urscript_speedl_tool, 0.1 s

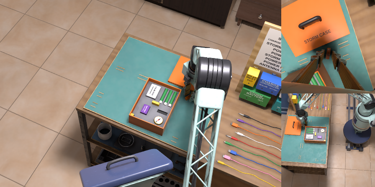R 330 1765 1144, 0 100 0, 56 0 -83, 36. Base. Camera 2612, 3 84 54, 100 -4 0

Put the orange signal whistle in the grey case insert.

speedl(in_tool([0.000, 0.000, 0.000, 0.00, 0.00, 0.00]), a=5)
rq_move(242)
set_base([0.000, 0.000, 0.00])
